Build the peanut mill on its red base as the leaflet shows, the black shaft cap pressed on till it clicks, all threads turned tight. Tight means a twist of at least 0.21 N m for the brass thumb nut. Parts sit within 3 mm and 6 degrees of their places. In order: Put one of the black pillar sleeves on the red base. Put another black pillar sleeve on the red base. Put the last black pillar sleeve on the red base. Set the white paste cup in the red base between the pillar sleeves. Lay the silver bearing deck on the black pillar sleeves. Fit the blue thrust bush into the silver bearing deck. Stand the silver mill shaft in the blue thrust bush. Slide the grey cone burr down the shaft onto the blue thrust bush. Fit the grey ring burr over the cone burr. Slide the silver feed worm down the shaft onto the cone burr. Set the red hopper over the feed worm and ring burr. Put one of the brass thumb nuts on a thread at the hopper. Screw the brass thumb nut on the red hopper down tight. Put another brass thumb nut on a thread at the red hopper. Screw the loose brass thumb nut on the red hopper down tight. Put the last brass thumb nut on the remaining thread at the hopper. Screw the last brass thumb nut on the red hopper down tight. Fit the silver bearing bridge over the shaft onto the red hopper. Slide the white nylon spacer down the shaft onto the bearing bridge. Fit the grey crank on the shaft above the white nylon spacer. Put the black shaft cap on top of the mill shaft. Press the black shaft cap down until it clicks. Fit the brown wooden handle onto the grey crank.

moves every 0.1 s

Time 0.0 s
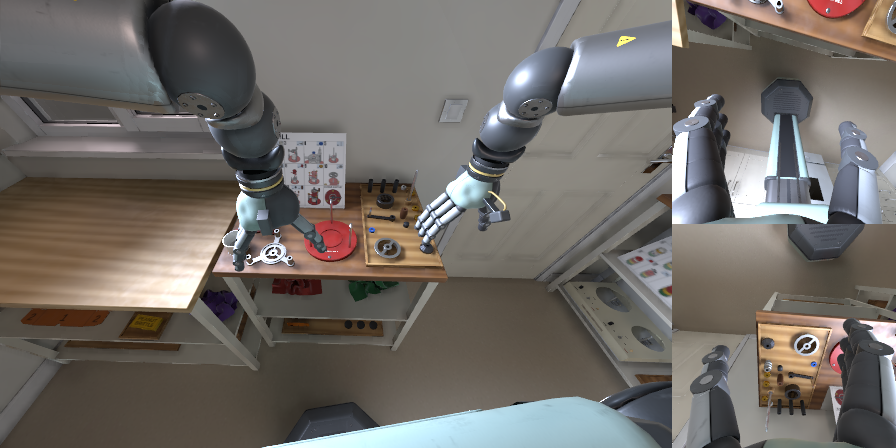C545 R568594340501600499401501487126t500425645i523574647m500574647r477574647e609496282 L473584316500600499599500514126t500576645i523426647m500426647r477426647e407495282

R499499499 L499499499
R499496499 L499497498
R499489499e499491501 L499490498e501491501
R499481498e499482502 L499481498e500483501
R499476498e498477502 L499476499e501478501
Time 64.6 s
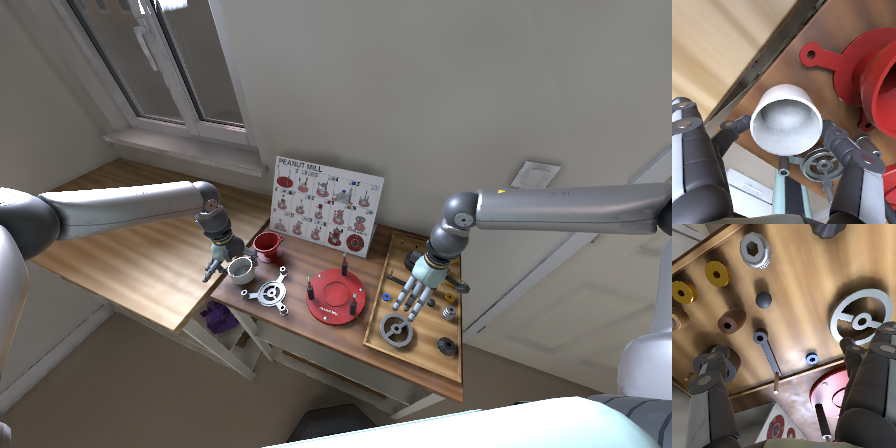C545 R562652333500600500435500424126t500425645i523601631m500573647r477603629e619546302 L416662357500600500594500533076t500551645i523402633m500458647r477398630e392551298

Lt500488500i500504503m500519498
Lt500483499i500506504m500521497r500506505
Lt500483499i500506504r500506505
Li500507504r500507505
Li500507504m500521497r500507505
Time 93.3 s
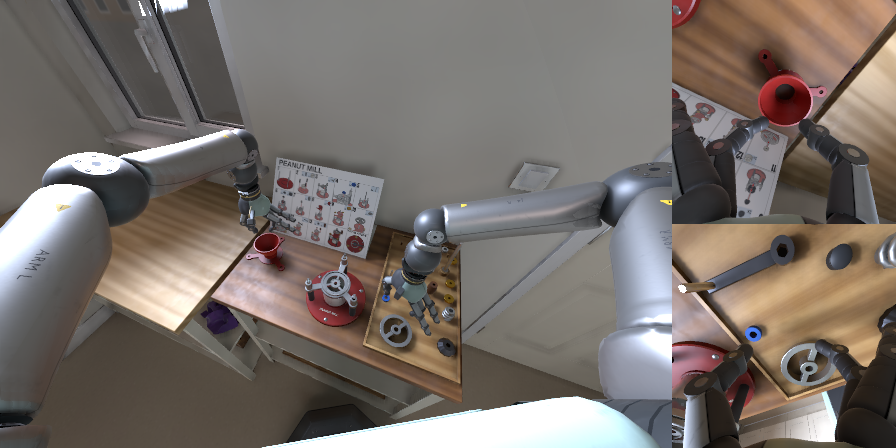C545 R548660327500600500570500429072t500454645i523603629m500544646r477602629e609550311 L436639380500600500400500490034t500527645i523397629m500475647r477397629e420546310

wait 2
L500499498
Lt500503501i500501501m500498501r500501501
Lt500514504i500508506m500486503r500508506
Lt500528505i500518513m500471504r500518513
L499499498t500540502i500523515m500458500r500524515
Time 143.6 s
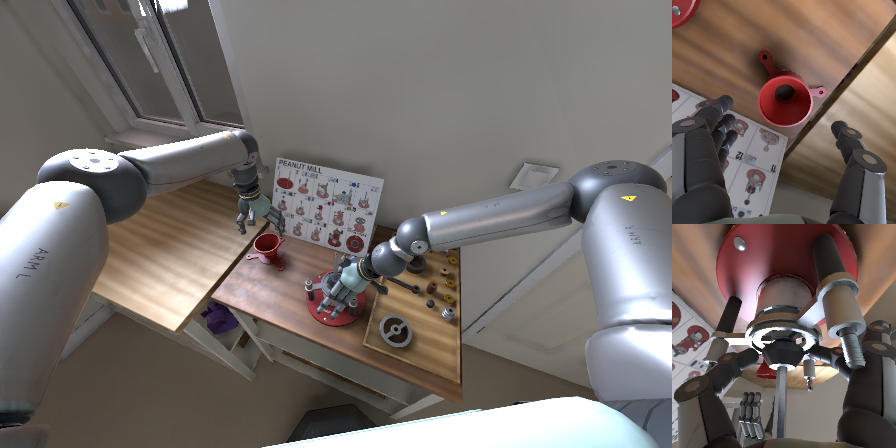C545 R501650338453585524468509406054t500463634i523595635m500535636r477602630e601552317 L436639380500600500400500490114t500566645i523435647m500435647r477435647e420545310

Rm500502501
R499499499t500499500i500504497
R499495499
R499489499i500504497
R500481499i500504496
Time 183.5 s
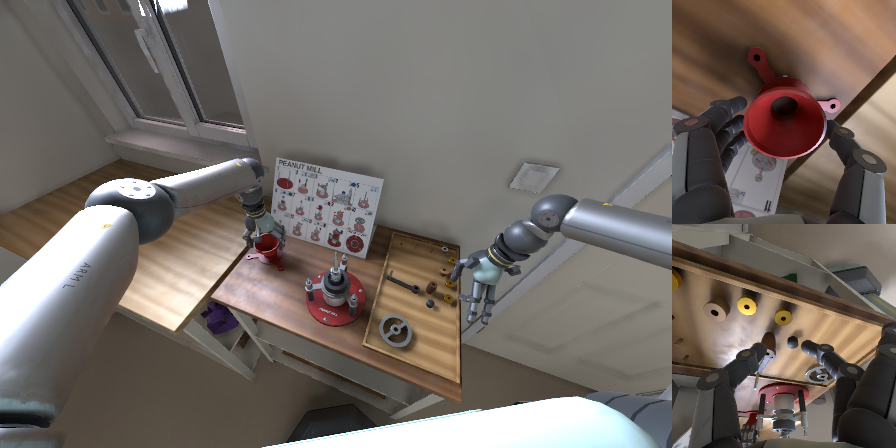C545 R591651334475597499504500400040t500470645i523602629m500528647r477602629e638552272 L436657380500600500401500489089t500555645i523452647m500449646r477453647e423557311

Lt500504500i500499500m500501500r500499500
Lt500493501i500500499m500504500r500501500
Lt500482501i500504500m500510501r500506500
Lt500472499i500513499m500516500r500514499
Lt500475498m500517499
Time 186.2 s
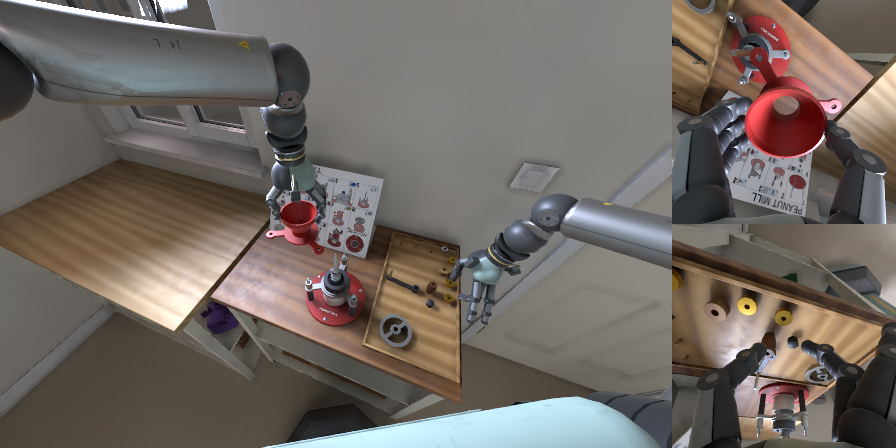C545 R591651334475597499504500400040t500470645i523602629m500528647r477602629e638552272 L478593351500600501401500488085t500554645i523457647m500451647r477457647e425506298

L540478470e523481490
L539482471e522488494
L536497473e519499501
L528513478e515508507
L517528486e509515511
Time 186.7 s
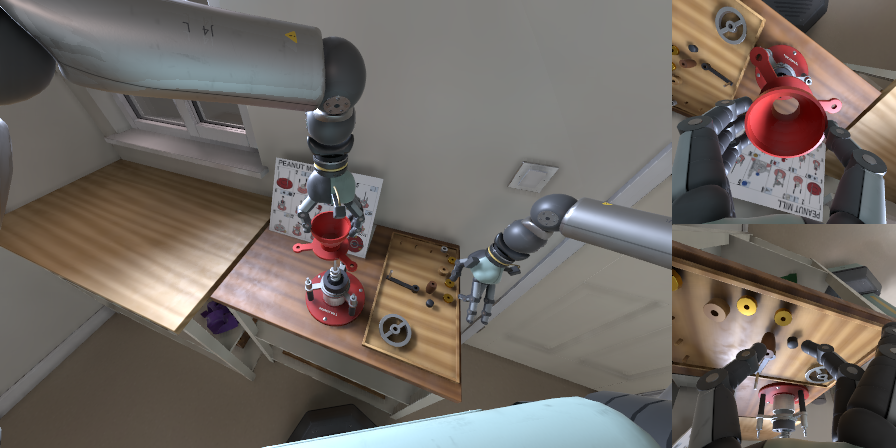C545 R590651334475597499504500400040t500470645i523602629m500528647r477602629e638552273 L497592338499600501401499489085t500554645i523457647m500451647r477457647e435502296

L506536495e504519513
L499540498e502522514
L499538498
L499535498
L499532499
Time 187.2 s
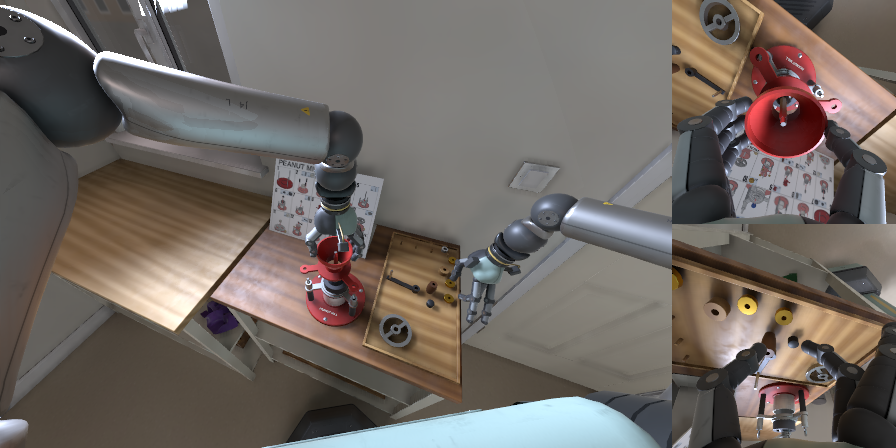C545 R590650334475597499504500400040t500470645i523602629m500528647r477602629e638552272 L498614338499600500401499489085t500554645i523457647m500451647r477457647e436513303

L499523499
L499514499
L499505498
hold
hold
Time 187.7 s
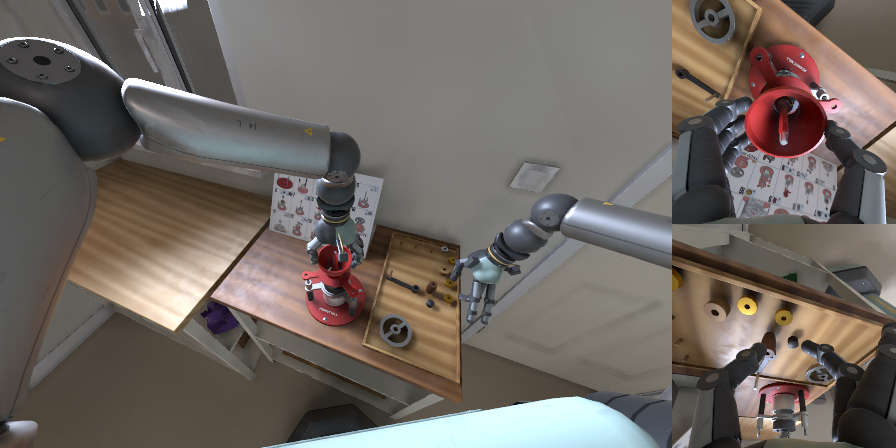C545 R590650334475597499504500400040t500470645i523602629m500528647r477602629e638552272 L498620338500600500401500489085t500554645i523457647m500451647r477457647e437518305

hold
hold
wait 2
L498497500
hold
L499498499
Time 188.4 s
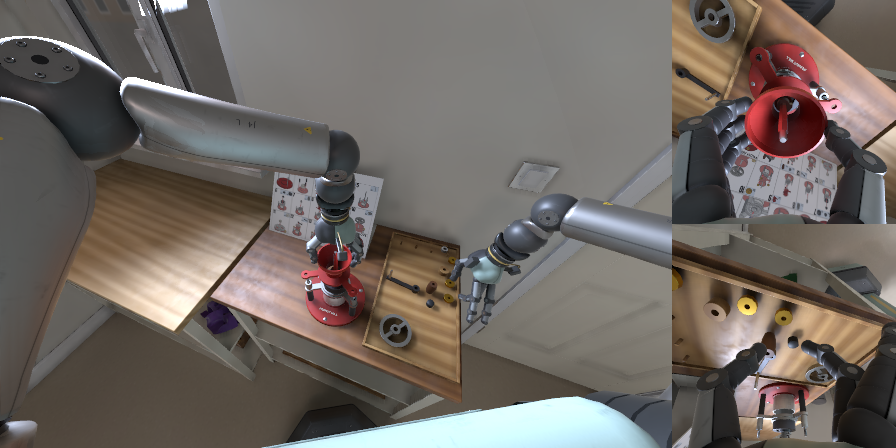C545 R590650334475597499504500400040t500470645i523602629m500528647r477602629e638552273 L498620338500600500401500489085t500554645i523457647m500451647r477457647e437517305

hold
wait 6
L500502498500499499500
L501507499501498499500
L501508499
L500507499500500499500
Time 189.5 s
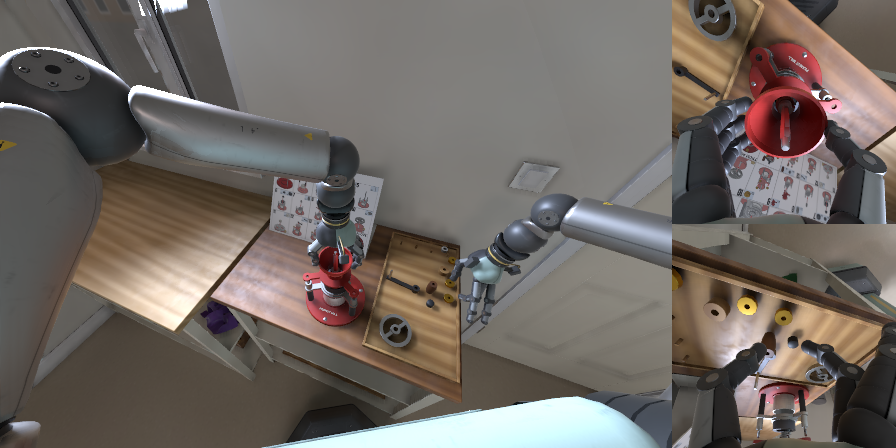C545 R590650334475597499504500400040t500470645i523602629m500528647r477602629e638552272 L499623338500600501401500488085t500554645i523457647m500451647r477457647e437520306

L499506498
L499505498
L499503498
hold
hold
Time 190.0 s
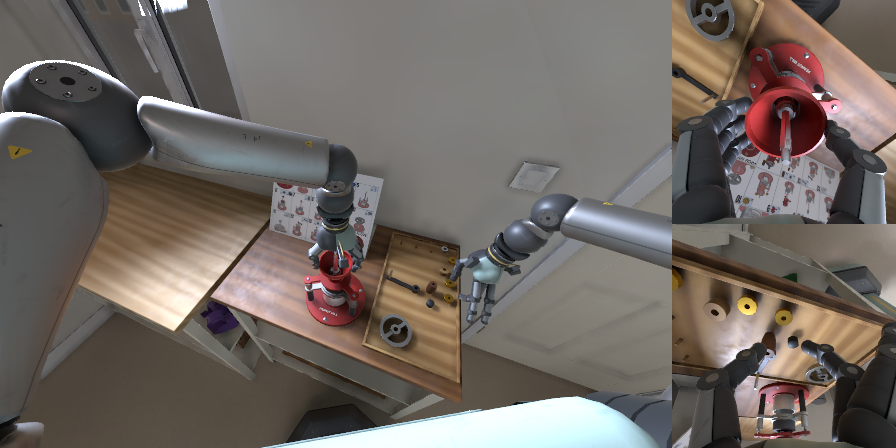C545 R590650334475597499504500400040t500470645i523602629m500528647r477602629e638552272 L499626338501600501401501488085t500554645i523457647m500451647r477457647e436522307

hold
L499500499
L499503499
L499505499
L499504498
L499502498
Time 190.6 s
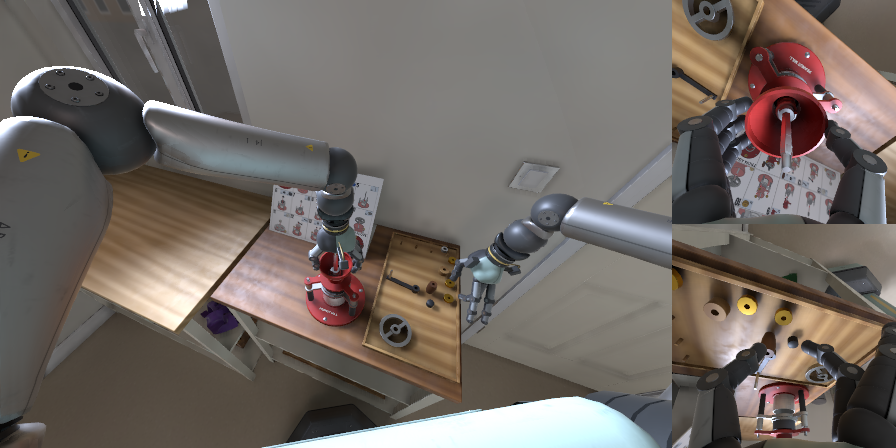C545 R590650334475597499504500400040t500470645i523602629m500528647r477602629e638552273 L499628338501600501401501488085t500554645i523457647m500452647r477457647e437523308

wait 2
L499501498
L499500498
L499500499
L499500500
L498500500
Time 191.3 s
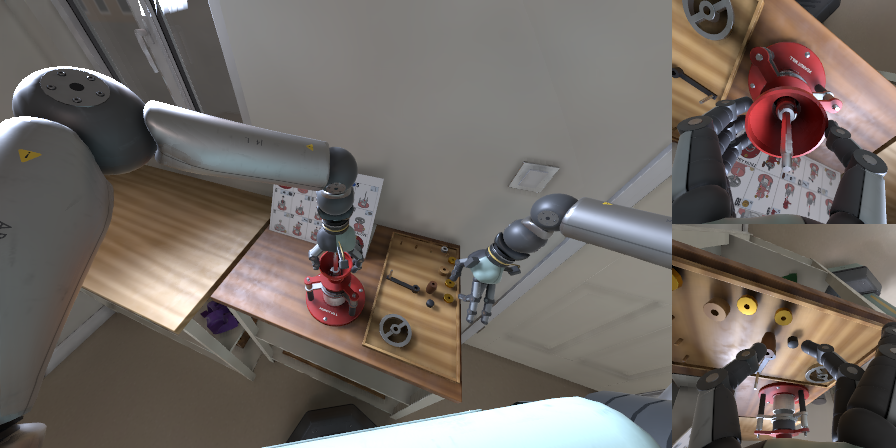C545 R590650334475597499504500400040t500470645i523602629m500528647r477602629e638552273 L499627339501600501401501488085t500555645i523457646m500452647r477457647e437523308

L497500499
L497499498
L497498497
L498497496
L499498496
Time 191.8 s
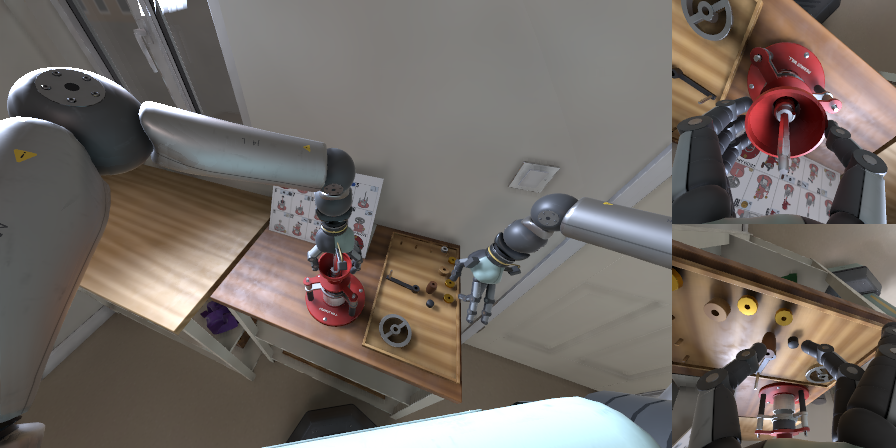C545 R590650334475597499504500400040t500470645i523602629m500528647r477602629e638552272 L498628338501600501401502488085t500554645i523457647m500452647r477457647e436523307

L500498496
L501498497
L502498498
L502498499
L501498500
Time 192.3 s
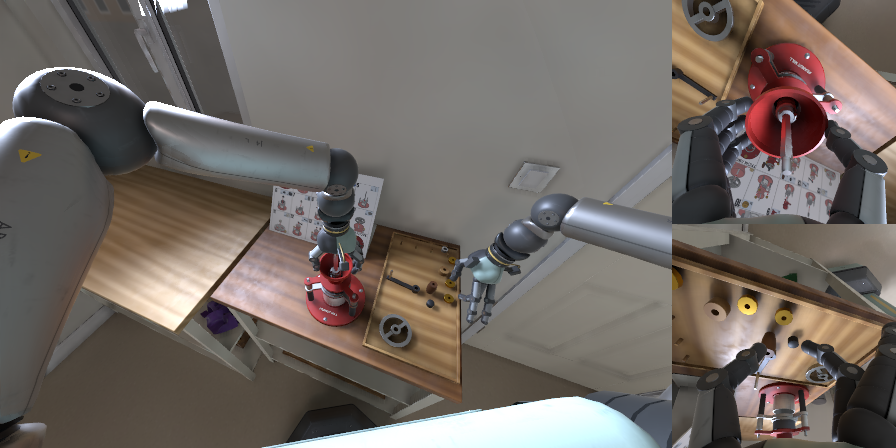C545 R590650334475597499504500400040t500470645i523602629m500528647r477602629e638552272 L499628338501600501401501488085t500555645i523457647m500452647r477457647e437523307

L500498501
L499498501
Lt500473498r500513498
L498498499
L498499497
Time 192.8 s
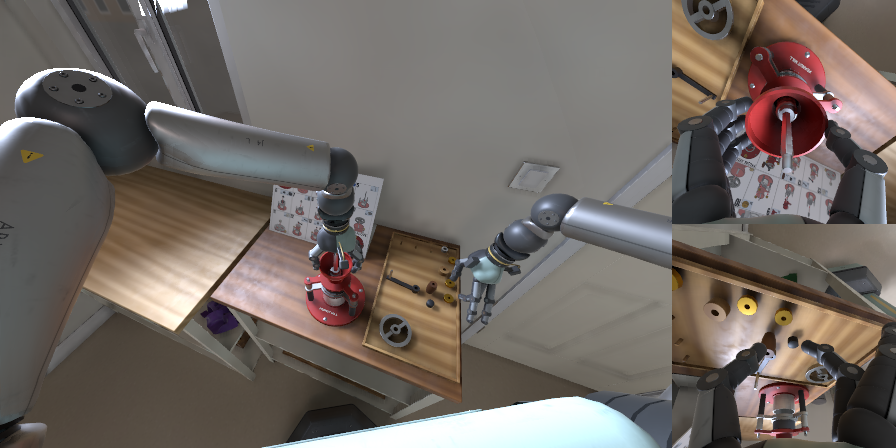C545 R590650334475597499504500400040t500470645i523602629m500528647r477602629e638552272 L499628338501600501401501488085t500554645i523457647m500452647r477457647e437523308

L498500497
L499500498
hold
L499499498
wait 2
L499500498t500487501i500505500m500508500r500506500
Lt500499500i500500501m500500501r500500501
Lt500501500i500499500m500499500r500499500
hold
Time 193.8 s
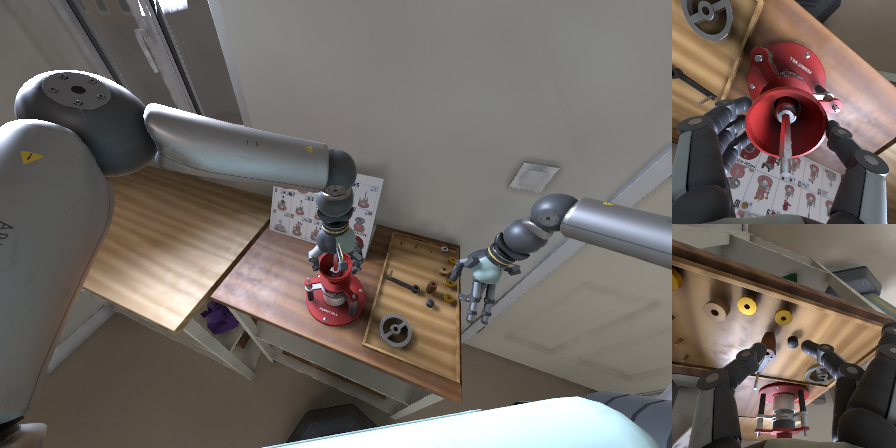C545 R590650334475597499504500400040t500470645i523602629m500528647r477602629e638552273 L499628338501600501401501488089t500557645i523455647m500450647r477455647e436524308

Lt500501500i500499500m500499500r500499500
Li500499500m500499500r500499500
Lt500504500i500495500m500495500r500495500
Lt500506500i500489500m500492500r500487500
Lt500508500i500486500m500490500r500485500
Lt500507500i500487500m500490500r500487500
Lt500503500m500494499
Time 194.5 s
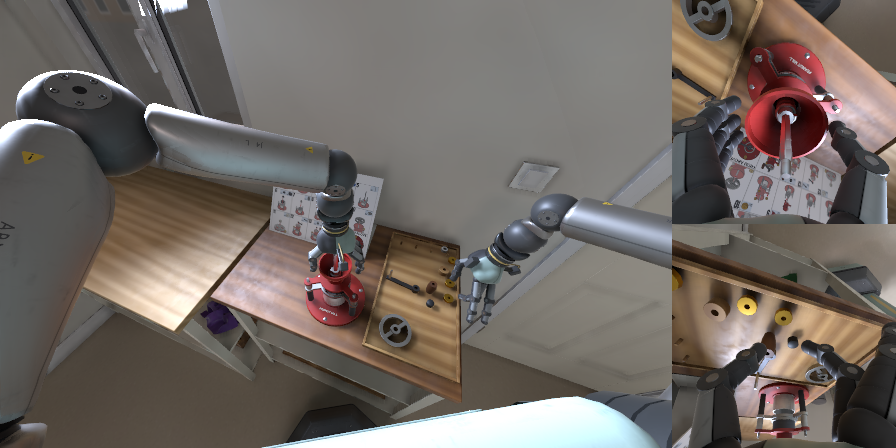C545 R590650334475597499504500400040t500470645i523602629m500528647r477602629e638552273 L499629338501600501401501488107t500564645i523442647m500440647r477441647e436524308

L499499499t500499500m500498499
Lt500499500
Lt500499500
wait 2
R499503499500499500500 L499491499
R499508498 L499481499
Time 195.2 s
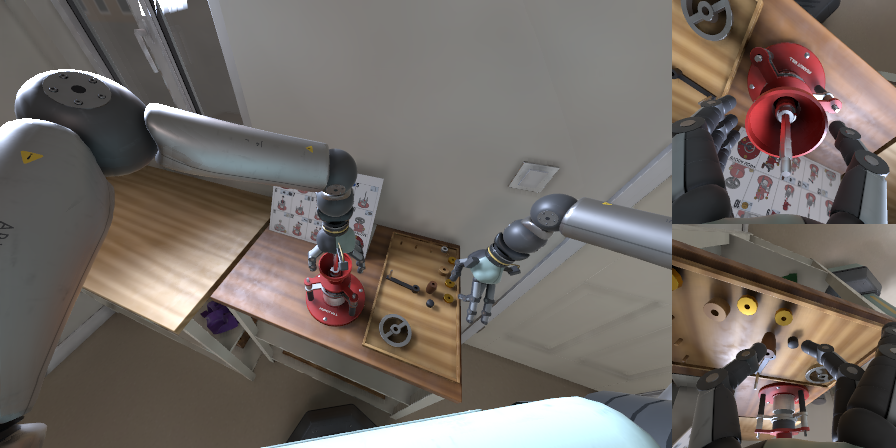C545 R590651334475597499505500400040t500470645i523602629m500528647r477602629e638552273 L499627338501600501401501488108t500564645i523439647m500438646r477438647e436523308

R499512498500499499500 L497467499500501500500
R499513499 L495456499500503500500
R499511499 L486458501500508500500e492473487
R500507498 L478467504500514500500
R499503499 L474480505500517501500
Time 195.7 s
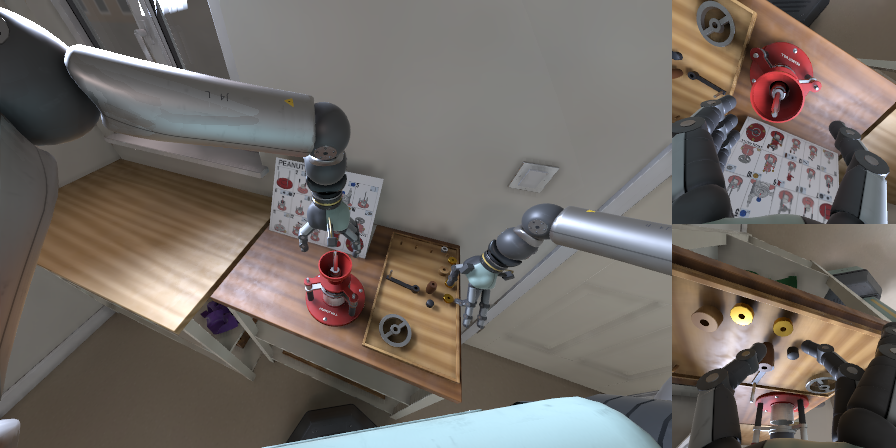C545 R590658334476597499506500400040t500470645i523602629m500528647r477602629e637553276 L493608339501600501400501500108t500564645i523438647m500438646r477438647e431511302

L473490505500518501500
L472496506500518500500
L473500506500518500500
L472501506500518500500
L472501505500518500500
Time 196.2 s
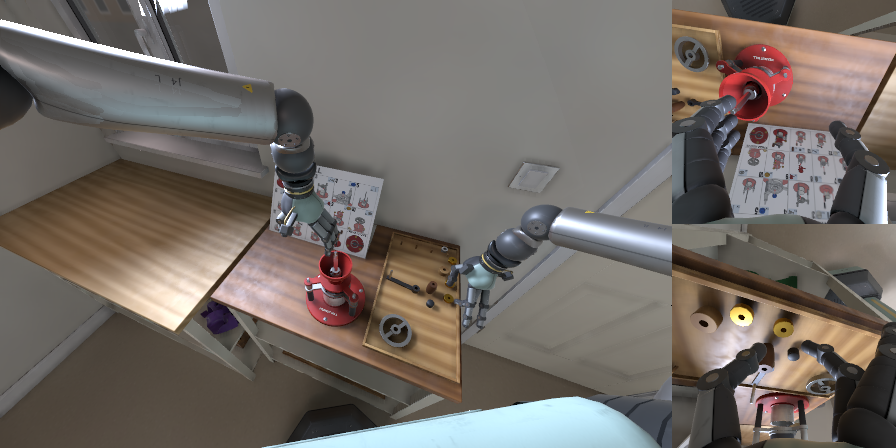C545 R590658334476597499506500400040t500470645i523602629m500528647r477602629e637553276 L479606343501600500406501534108t500564645i523438647m500438646r477438647e422507298

L473501505500518501500
L473502505500519501500e493495494
L472501506500519500500e491495494
L472501506500518500500e490497495
L472501506501518500500
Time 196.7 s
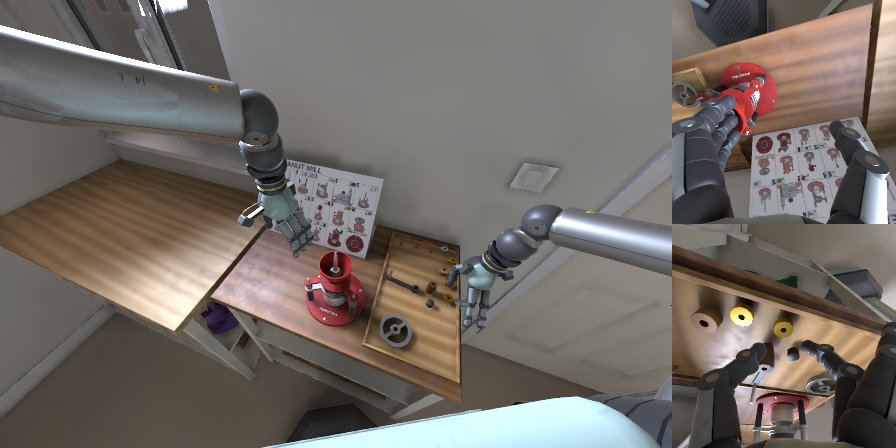C545 R590658334476597499506500400040t500470645i523602629m500528647r477602629e637553276 L464607347501600499423501564108t500564645i523438647m500438646r477438647e415505294

L472501506501518500500e488503497
L473501505500518501500e485509500
L472502505500518501500e484513502
L472502506500519500500e486509500
L472503506500519500500e487508499
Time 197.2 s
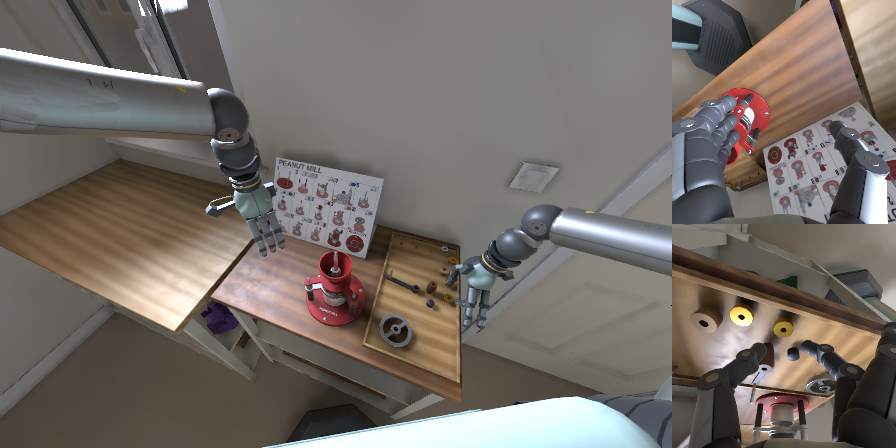C545 R591658334476597499506500400040t500470645i523602629m500528647r477602629e637553276 L450609350500600500450501587108t500564645i523438647m500438646r477438647e407508293

L473506505501518500500e486513501
L474511505501517500500e485518503
L475521505500516501500e489519505
L478529504500515501500e491522507
L486533502501509500500e491526508
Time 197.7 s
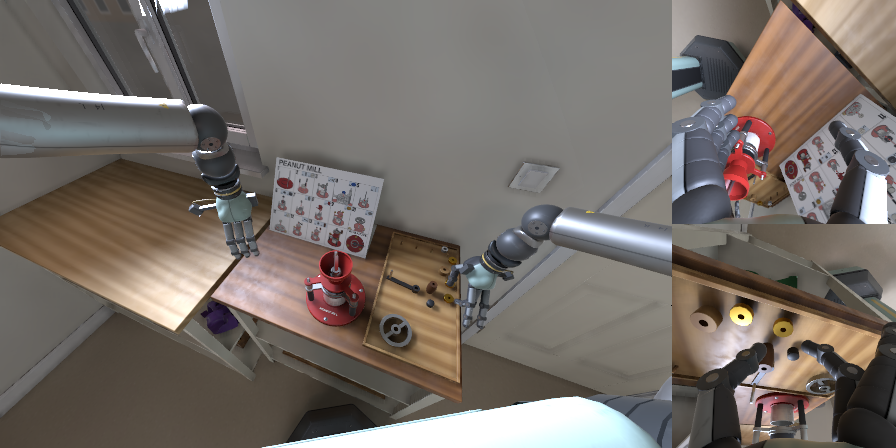C545 R591658334476597499506500400040t500470645i523602629m500528647r477602629e637553276 L436618354500600500480500598108t500564645i523438647m500438646r477438647e399517294

L494532501501504500500e496523509
L498523499
R500499498 L499513498
L499506498
hold
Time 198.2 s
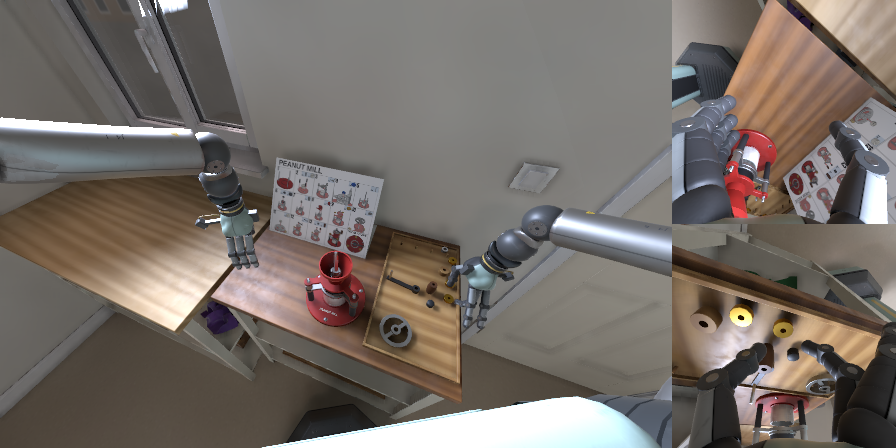C545 R591658334476597499506500400040t500470645i523602629m500528647r477602629e637553275 L435629354500600500483500599108t500564645i523438647m500438646r477438647e397525296

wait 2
Lt500501500i500497499r500498499
Lt500504501i500490498m500496501r500487497
Lt500508501i500474492m500492501r500477493
Lt500508501i500466486m500490500r500468487
Lt500508500m500492500r500470485
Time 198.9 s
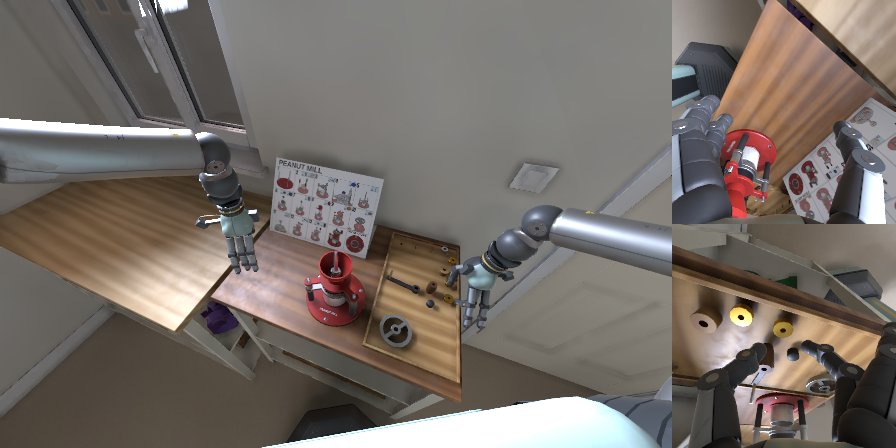C545 R591658334476597499506500400040t500470645i523602629m500528647r477602629e637553275 L435629354500600500483500599122t500570646i523416641m500430647r477417641e397525296

Li500484490
Li500493495
Li500495496
hold
R499502499 Li500497498
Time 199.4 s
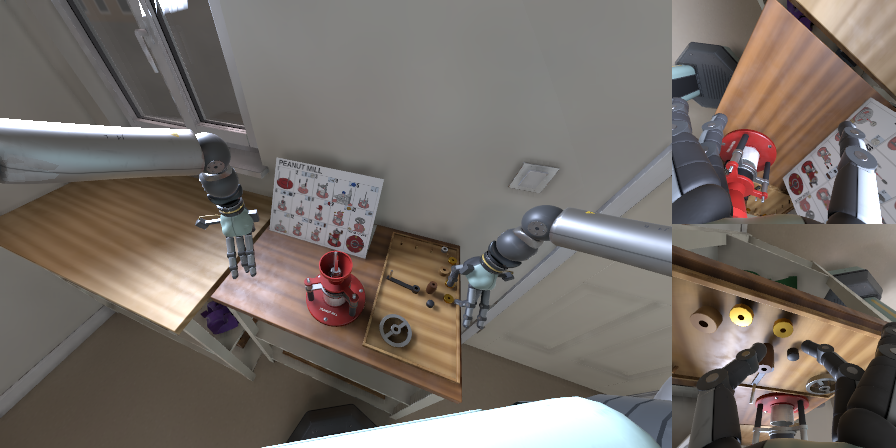C545 R591658334476597499506500400040t500470645i523602629m500528647r477602629e637553275 L435629354500600500483500599126t500575645i523399630m500426647r477398630e397525296

R499508499500499500500
R499514499
R499518499500499500500
R499518499e496508508
R499513498e497508506
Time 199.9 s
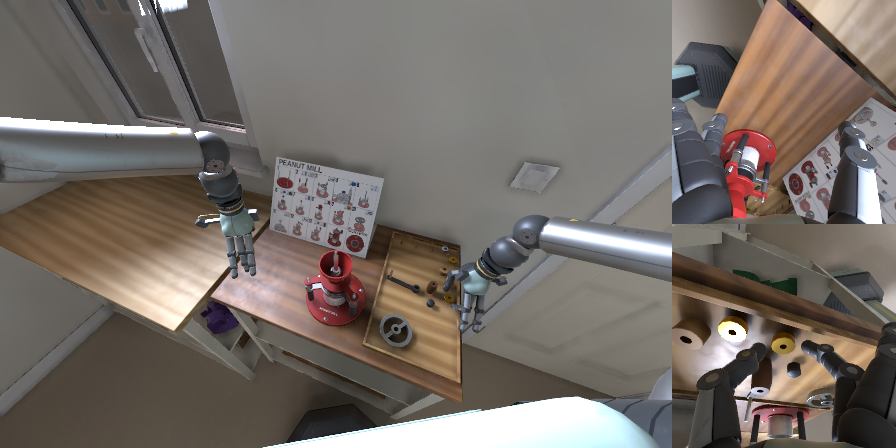C545 R590666334476597498507500400040t500470645i523602629m500528647r477602629e636554279 L435628354500600500483500599126t500575645i523397629m500426647r477398630e397524296

R500506498e498504502
Re499502503
R499500499
hold
Rt500504500m500497500
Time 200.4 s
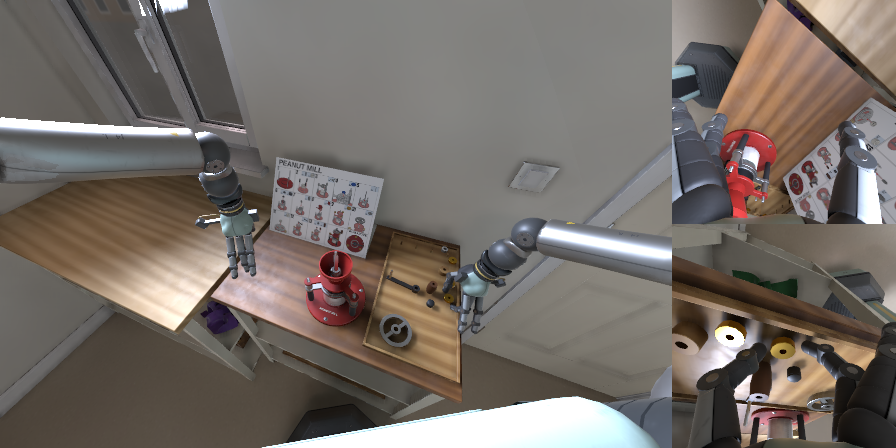C545 R591668334476597498507500400040t500470645i523602629m500528646r477602629e636556279 L435629354500600500483500599126t500575645i523397629m500426647r477398630e397525296

Rt500507500m500493500
Rt500510500m500490500
Rt500502499m500497499
Rt500506499i500496503m500492498r500497503
Rt500506498i500494505m500492497r500494505
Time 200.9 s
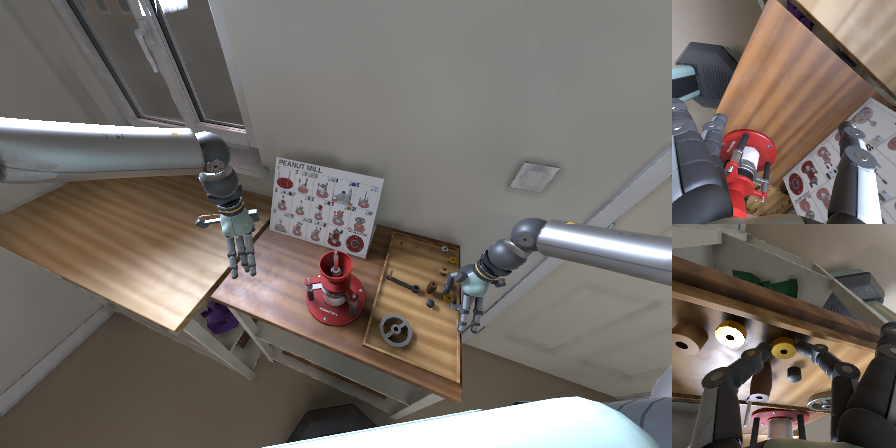C545 R591668334476597498507500400026t500477645i523600631m500521646r477601630e636556279 L435629354500600500483500599126t500575645i523397629m500426647r477398630e397525296

Ri500494505m500492498r500494505
Ri500494505r500494505
Ri500494505r500494505
Ri500493505r500493505
Ri500493504r500493505
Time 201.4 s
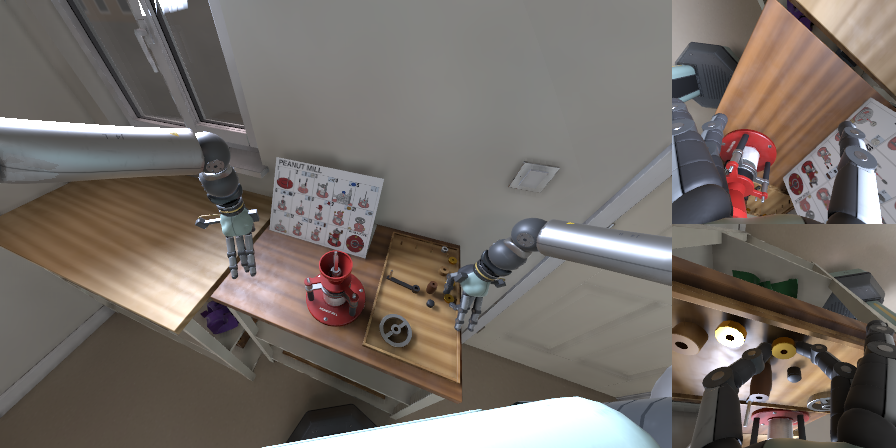C545 R591668334476597498507500400024t500478644i523591638m500520646r477592638e636556279 L435629354500600500483500599126t500575645i523397629m500426647r477398630e397525296

R499495499i500494504r500494504 Lt500497500m500504500
R499487499i500494504r500494504 Lt500493500m500507500
R497475499500499500500i500493504 Lt500490500m500510500
R493462500500497500500i500496502 Lt500490499m500510499
R486456503500493500500t500507498m500491497 Lt500491499m500511499
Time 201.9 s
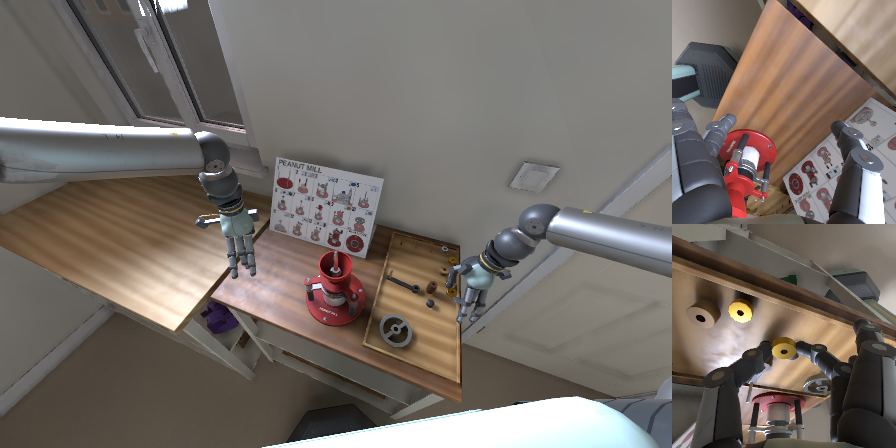C545 R589656334476597497510500401024t500478644i523583643m500520646r477585642e637554276 L435629354500600500483500599109t500565645i523397629m500438647r477398630e397525296

R477458506500489500500t500508498i500498501m500489497r500499500 Lt500492499m500511499
R469466508500485500500t500509498i500497501m500487496 Lt500494500m500511500
R465476508500483500500t500510497m500485495r500498501e485486530 Lt500494500m500511500
R464481508500482500500t500511497i500497501m500483494r500496502e481485533 Lt500493500m500511501
R464483509500482500500t500511496i500498501m500482493 Lt500492499m500512500
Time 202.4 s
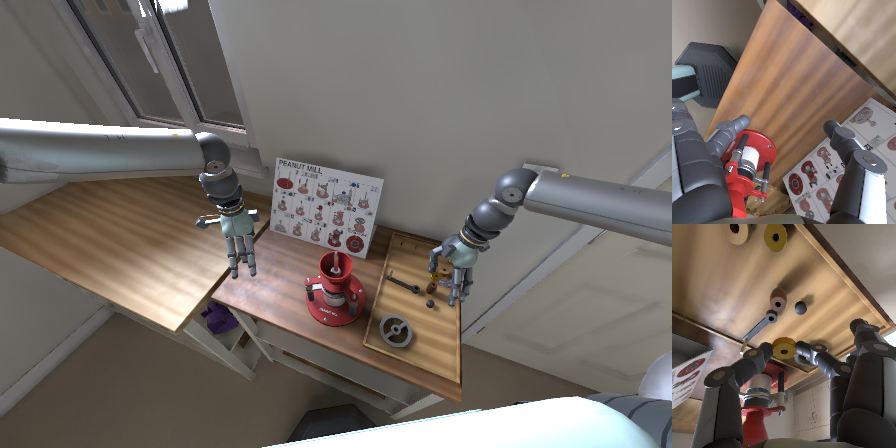C545 R572641339477597491539500408023t500479644i523579644m500520646r477582643e631548287 L435629354500600500483500599084t500556645i523397629m500454647r477398630e398525296

R465485508500482500500t500512496i500498501m500481493 Lt500492499m500512500
R464485508500482500500r500498501 Lt500491500m500512500
R464485508500482500500 Lt500491500m500512500
R464484508500482500500 Lt500491500m500512500
R464484508500483500500 Lt500491500m500505500
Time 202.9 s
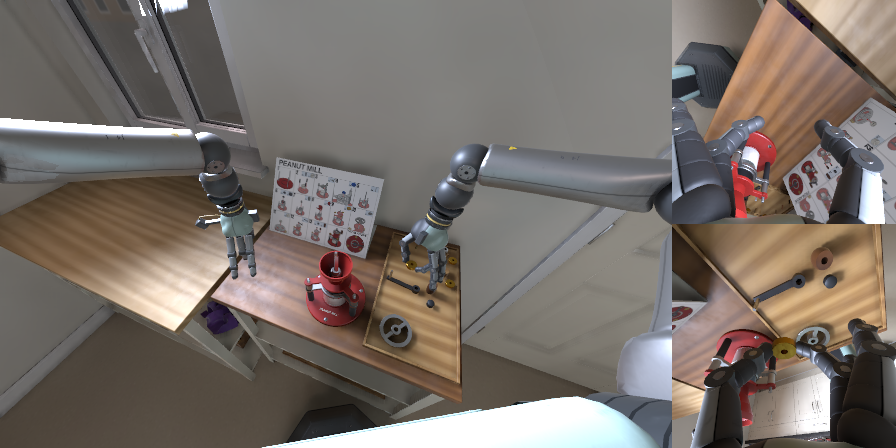C545 R553633344482597483568500427023t500479644i523578645m500519646r477580645e617542303 L435629354500600500483500599056t500544645i523397629m500471647r477398630e397525296

R464485508500483500500e466486527 Lt500491500m500505500
R465485508501482500500e463484525 Lt500490500m500504500
R465484508501482501500e461481522 Lt500489500
R465484508500482501500t500508497m500487496r500499500e457480521 Lt500488500
R465485509500482500500t500505499m500492498e456482519 Lt500497500m500506499
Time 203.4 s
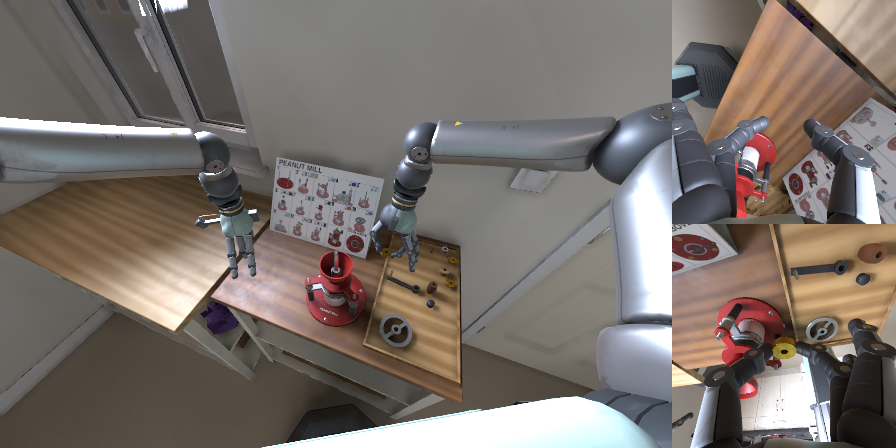C545 R534625349488597478588501453023t500479644i523578645m500520646r477579645e598533316 L435629354500600500483500599038t500531645i523397629m500476647r477398630e398525296

R465485509501482500500i500501500 Lt500492498i500503502m500515495r500504503
R465485508501483500500 Lt500498500i500501500m500499500r500499499
R464486508500483500500i500501499r500501499 Lm500499500r500499499
R465490508500482500500e448487509 Lt500498501i500498498m500491503
R468499507500483500500t500507498m500489497
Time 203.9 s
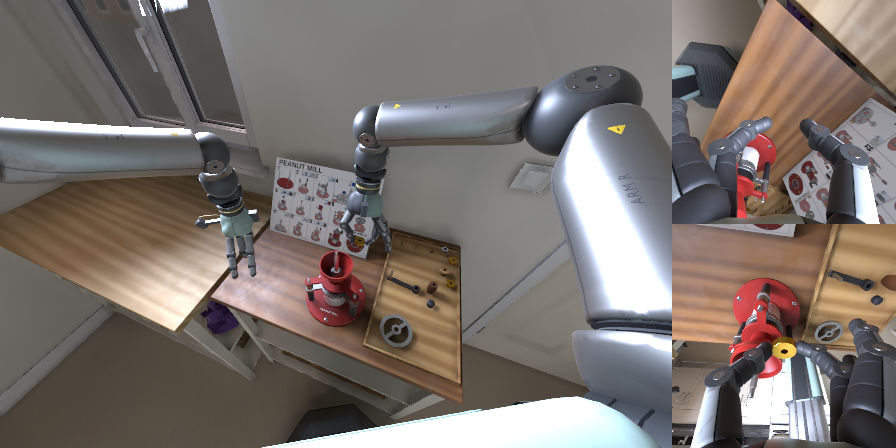C545 R514619354496597475599501485024t500478645i523579644m500520646r477579644e573525322 L435629354500600500483500599032t500527645i523398629m500478646r477398630e398525296

R471513507501485500500t500505498m500491497r500499500 Li500499500m500497501
R480525504501490500500r500500501 L501499499
R491530502500495500500r500501500
R499526500t500507498m500490497r500500501
R502518499t500506498m500492497
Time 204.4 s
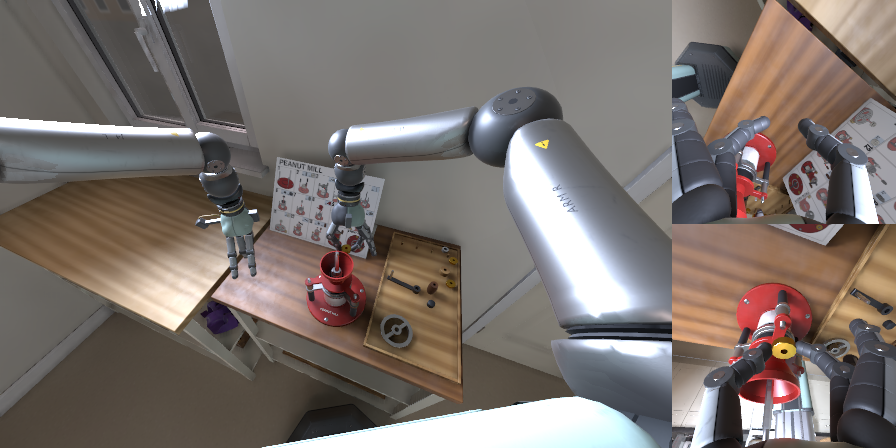C545 R507632356499597474600500498024t500478645i523579644m500520646r477580644e559531325 L435629354500600500483500599033t500526645i523397629m500476647r477398629e398525296

R501509498501500501500r500499500
hold
Ri500501500r500501499
hold
hold
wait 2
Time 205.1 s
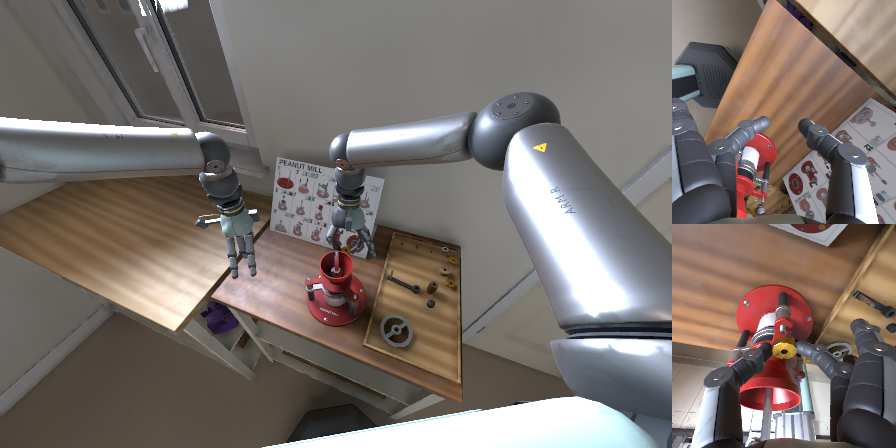C545 R507633356499597475600501498024t500479645i523580644m500520646r477580644e560533326 L435629354500600500483500599033t500526645i523398629m500476647r477398629e398525296

R503499498 L502499498
R503500498
hold
hold
hold
hold
